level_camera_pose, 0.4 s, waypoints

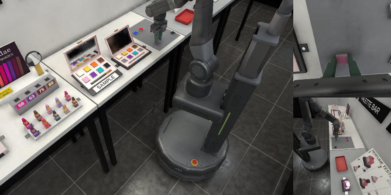R 84 825 1180, 0 100 0, 65 0 76, 28. Camera 1708, 1 77 64, 100 -1 0
R521706545500600500565500576028

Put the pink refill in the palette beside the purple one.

R513696537499600500566501575026
